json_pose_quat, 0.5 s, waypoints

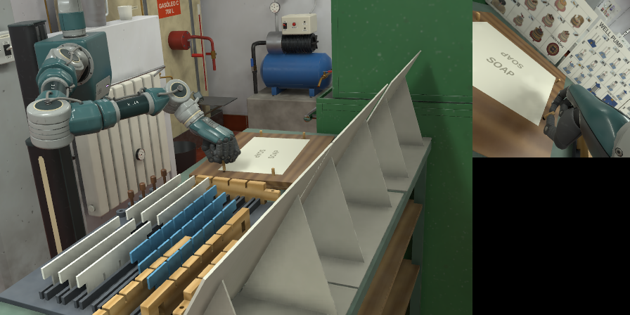R 520 -303 43, 7 -3 -100, 96 -27 8, 0, tips 18 36 106, 19 55 108, 6 45 65, -10 42 58, -22 41 53. Base. Camera 723 -1660 551, -12 93 -34, 99 10 -7
{"arm": {"position": [0.520, -0.303, 0.043], "rotation": [0.035, 0.796, 0.604, 0.017], "gripper": 0.000, "thumb": [0.018, 0.036, 0.106], "index": [0.019, 0.055, 0.108], "middle": [0.006, 0.045, 0.065], "ring": [-0.010, 0.042, 0.058], "little": [-0.022, 0.041, 0.053]}, "base": [0.000, 0.000, 0.000]}

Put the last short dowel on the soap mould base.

{"arm": {"position": [0.519, -0.302, 0.038], "gripper": 0.001, "thumb": [0.018, 0.039, 0.104], "index": [0.020, 0.052, 0.106], "middle": [0.006, 0.044, 0.065], "ring": [-0.011, 0.042, 0.057], "little": [-0.021, 0.041, 0.053]}, "base": [0.000, -0.001, 0.000]}
